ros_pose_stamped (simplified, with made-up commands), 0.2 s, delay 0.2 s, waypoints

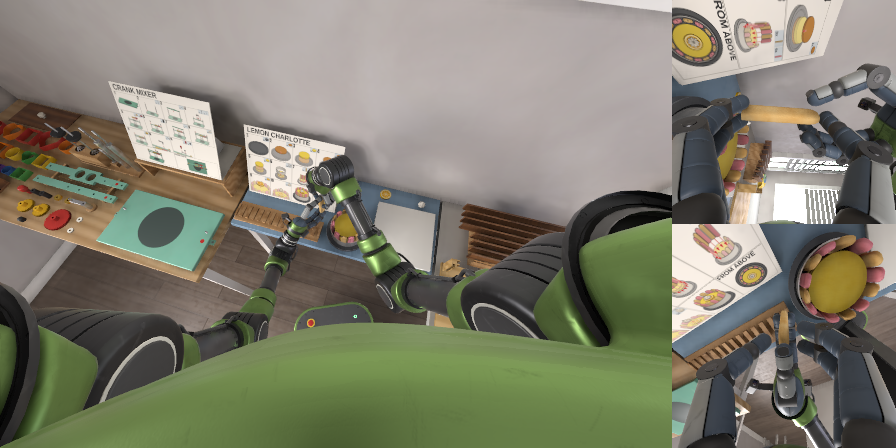R 528 -14 208, 0 0 -100, -75 -67 0, 28, tips 0 -23 145, 12 22 147, -12 22 147. L 521 -6 170, 66 -75 1, 0 1 100, 78, tips 0 48 146, 12 -46 147, -12 -48 147. Base. Camera 93 -8 933, 41 -6 -91, -14 -99 0
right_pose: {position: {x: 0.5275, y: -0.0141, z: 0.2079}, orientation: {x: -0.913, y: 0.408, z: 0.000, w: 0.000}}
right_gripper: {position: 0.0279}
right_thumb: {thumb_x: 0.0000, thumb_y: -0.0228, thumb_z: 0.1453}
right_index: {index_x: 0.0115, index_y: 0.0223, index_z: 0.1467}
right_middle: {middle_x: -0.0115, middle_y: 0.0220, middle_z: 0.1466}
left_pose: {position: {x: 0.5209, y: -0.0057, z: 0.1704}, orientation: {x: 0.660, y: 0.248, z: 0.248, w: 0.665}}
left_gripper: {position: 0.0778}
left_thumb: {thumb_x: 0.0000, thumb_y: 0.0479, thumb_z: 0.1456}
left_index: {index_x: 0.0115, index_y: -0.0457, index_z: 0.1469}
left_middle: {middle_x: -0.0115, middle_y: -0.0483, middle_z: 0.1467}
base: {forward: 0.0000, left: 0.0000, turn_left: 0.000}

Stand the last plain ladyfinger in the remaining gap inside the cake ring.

right_pose: {position: {x: 0.5269, y: -0.0138, z: 0.2071}, orientation: {x: -0.913, y: 0.407, z: -0.002, w: 0.002}}
right_gripper: {position: 0.0139}
right_thumb: {thumb_x: 0.0000, thumb_y: -0.0166, thumb_z: 0.1453}
right_index: {index_x: 0.0115, index_y: 0.0143, index_z: 0.1467}
right_middle: {middle_x: -0.0115, middle_y: 0.0140, middle_z: 0.1466}
left_pose: {position: {x: 0.5210, y: -0.0055, z: 0.1700}, orientation: {x: 0.661, y: 0.249, z: 0.248, w: 0.663}}
left_gripper: {position: 0.0638}
left_thumb: {thumb_x: 0.0000, thumb_y: 0.0446, thumb_z: 0.1455}
left_index: {index_x: 0.0115, index_y: -0.0432, index_z: 0.1469}
left_middle: {middle_x: -0.0115, middle_y: -0.0438, middle_z: 0.1467}
base: {forward: 0.0000, left: -0.0001, turn_left: 0.000}
